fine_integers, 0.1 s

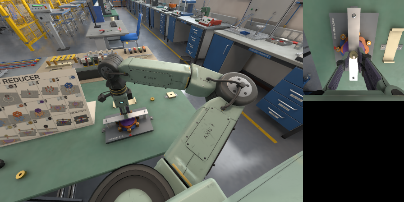R 578 -32 98, 0 0 -100, 100 -9 0, 22. Base. Camera 231 -30 521, 64 -26 -72, -38 -93 0
57781,-3216,9829,-23157,-21219,-2,2198,0,0,0

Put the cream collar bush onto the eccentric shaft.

57781,-3216,9630,-23171,-21231,-11,1356,-11,-3,0
